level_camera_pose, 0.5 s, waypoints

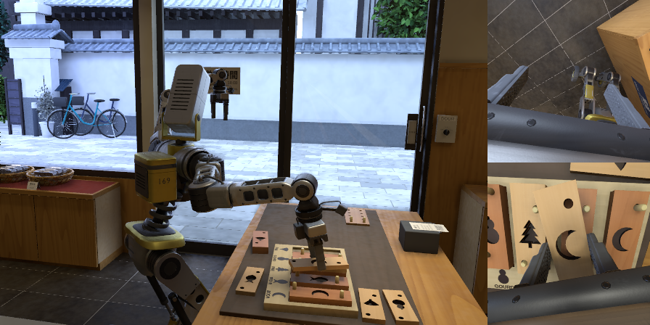R 205 467 1072, 22 98 4, 13 1 -99, 51. L -121 183 2176, 0 100 0, 55 0 -83, 110. Base. Camera 1403, 0 19 98, 100 -2 0
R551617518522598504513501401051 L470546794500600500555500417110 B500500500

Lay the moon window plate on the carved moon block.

R549617497522598497486501401041
